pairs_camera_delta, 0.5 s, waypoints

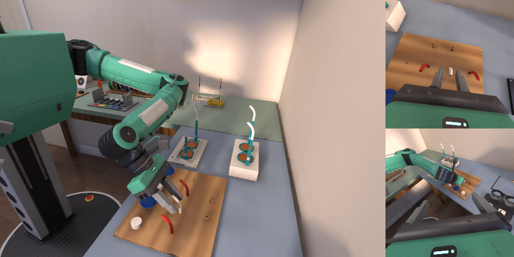R -320 25 332, 70 25 67, 52 46 -72, 110. L -46 189 517, 61 76 21, -29 46 -84, 30. Base. Camera 456, 2 -88 -48

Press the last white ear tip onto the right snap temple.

R: position x=+0 y=+0 z=+0 | L: position x=+11 y=+12 z=+4 rotation rx=-0.1 ry=+0.1 rz=+0.0 | base forward=+0 left=+0 turn_left=+0.0
